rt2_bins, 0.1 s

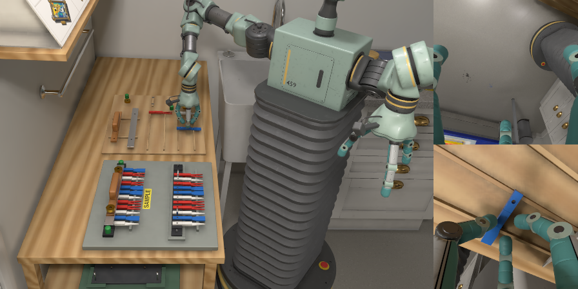R 132 -456 849, 0 0 -100, -76 -65 0, 25, tips 0 -21 147, 18 10 147, -18 10 146. L 511 366 1260, 0 0 -100, 0 -100 0, 142, tips 0 82 147, 71 -41 147, -71 -41 147. Base. Camera 1352 494 1818, -69 -45 -57, -59 81 7

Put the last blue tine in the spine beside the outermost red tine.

0 129 129 125 128 128 128 209 128 128 128 128 128 128 128 128 128 128 128 128 128 128 128 0 128 128 128 128 128 128 128 128 128 128 128 128
